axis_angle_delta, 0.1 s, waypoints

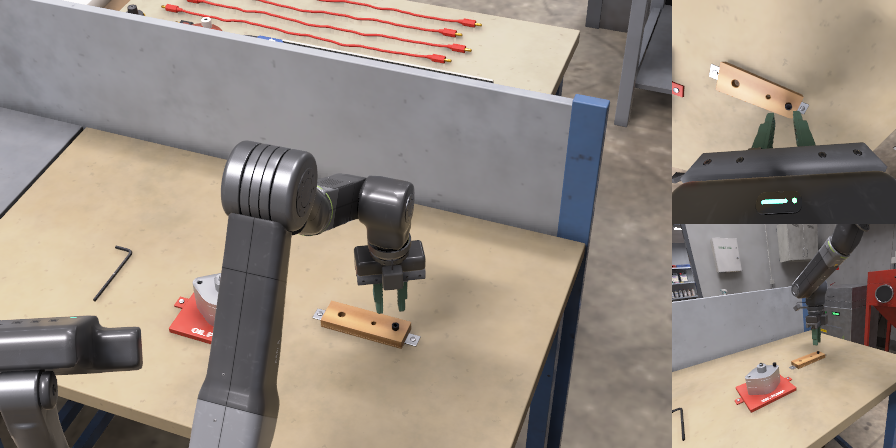R 599 -38 81, 0 0 -100, 47 -88 0, 26. Base. Camera -619 -512 1443, 67 31 -67, 38 -92 -5

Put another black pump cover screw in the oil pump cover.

position: 0.2 -0.8 -1.5; rotation: -0.08 -0.03 1.00 5.5
base: 0.0 0.1 0.0
